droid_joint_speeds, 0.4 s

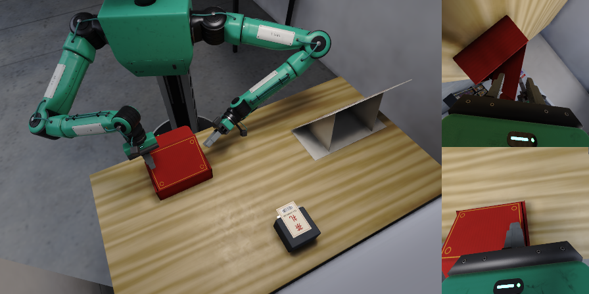R joints 64 23 -69 110 56 -93 51, 555 0 951, 28 19 -94, 45 -89 -5, 0. L joints 70 78 -118 134 114 23 72, 440 205 912, 67 -69 -28, 59 26 77, 48. Torso joints 640. Base. Camera 1037 275 1777, -56 -1 -83, 2 100 -3

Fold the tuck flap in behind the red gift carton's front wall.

[-0.10, 0.19, -0.03, 0.09, -0.05, 0.11, -0.06, 1.00, 0.00, -0.22, -0.05, -0.02, 0.21, 0.22, -0.31, 0.59, 0.001, 0.000, 0.000, 0.000]
